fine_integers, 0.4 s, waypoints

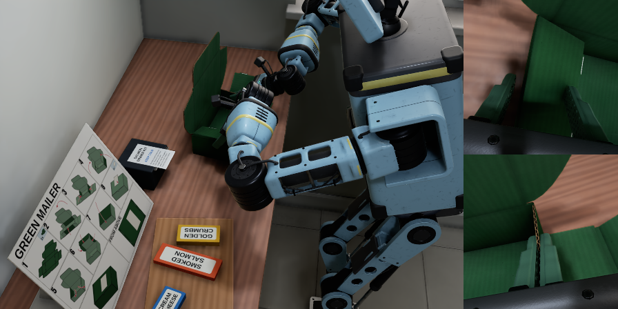R 435 -292 897, 84 -19 -51, -21 -98 1, 2. L 453 -61 919, 48 -20 -86, -24 -97 10, 58. Base. Camera 314 1189 1982, 6 -74 -67, -100 -10 2
43475,-29204,89697,26186,-2787,14998,209,45288,-6068,91940,28688,-3090,7680,5752,0,0,0

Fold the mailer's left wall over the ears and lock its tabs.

43701,-29238,89447,26020,-2686,15137,39,45551,-5968,91667,29039,-3261,7773,5754,21,-2,1
